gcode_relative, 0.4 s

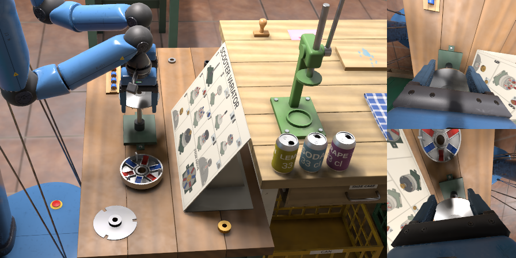R 404 -124 145, 0 0 -100, -100 5 0, 75. L 411 -5 145, 0 0 -100, 100 -5 0, 75. Base. Camera 357 -1367 1169, 12 74 -66, 99 -12 6

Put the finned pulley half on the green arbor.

T1 G91 G1 X0.9 Y-2.1 Z-14.6 A0.2 B0.0 C0.1 S74.0
T2 G91 G1 X0.0 Y-0.9 Z-13.6 A0.0 B0.0 C0.0 S74.0
